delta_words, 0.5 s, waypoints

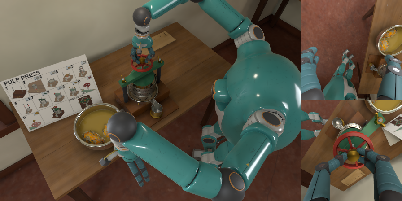R -24 774 757, 0 100 -1, -99 1 11, 19, tips 0 -17 145, 12 20 146, -12 20 146. L -60 713 247, 0 100 0, -61 0 79, 126, tips 0 88 137, 12 -87 139, -12 -87 139. Base. Camera 1104, 2 83 56, 100 -2 0

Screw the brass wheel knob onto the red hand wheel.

R left 1 up 1 near 2 cw 43 close 14t500525487i500478491m500479492 L up 1 tipaway 0t500499501i500501500m500501500 B500500500
